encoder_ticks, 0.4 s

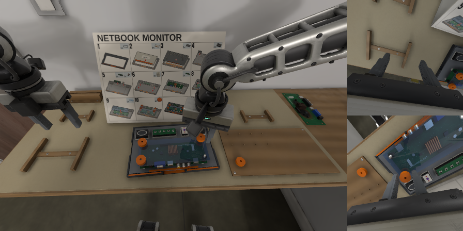R joints 116 22 -119 116 -75 64 97, 354 -60 918, 0 0 -100, 22 98 0, 32. L joints 127 79 -122 124 -82 89 52, 338 326 964, 0 0 -100, 15 -99 0, 70. Torso joints 382. Base. Head 4 47. Camera 119 5 1255, 68 4 -73, 7 -100 0
3366,2296,689,3367,1196,2771,3152,32,3492,2942,656,3464,1113,3066,2644,70,382,0,0,2048,2091,2583

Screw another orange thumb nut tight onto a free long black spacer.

3326,2316,733,3367,1165,2813,2570,32,3491,2941,656,3464,1113,3066,2644,70,382,0,0,2048,2091,2583
